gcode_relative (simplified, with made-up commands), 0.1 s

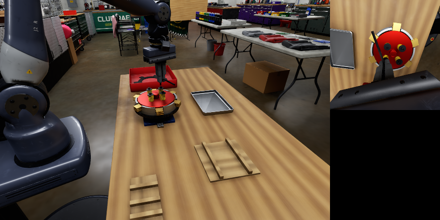R 487 46 971, 1 0 -100, -99 -10 -1, 4. Base. Camera 199 -563 1228, 38 77 -51, 89 -46 -4

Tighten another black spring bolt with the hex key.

G91 G1 X0.1 Y-1.5 Z0.9 A-0.1 B0.0 C11.7 S0.2
